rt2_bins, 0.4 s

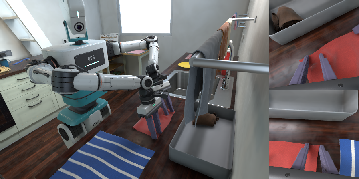R 569 -52 928, 24 -2 -97, -7 -100 0, 33. L 551 145 929, 50 -18 -85, -34 -94 0, 33. Base. Camera 823 -566 1444, -52 73 -44, 83 55 -6

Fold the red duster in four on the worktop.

0 129 122 157 130 129 128 189 123 127 154 128 126 132 178 128 128 128
